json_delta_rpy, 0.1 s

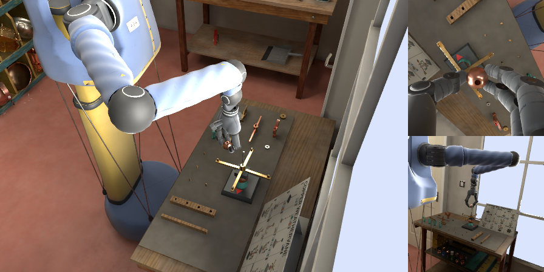R 615 -263 284, -3 2 -100, -73 68 4, 27, tips 0 -26 177, 15 24 178, -15 23 178. Base. Camera 887 -1278 1413, -24 65 -72, 95 32 -3

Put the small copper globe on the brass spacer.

{"arm": {"position": {"x": 17.4, "y": 1.9, "z": 12.5}, "grip": 0.07}}
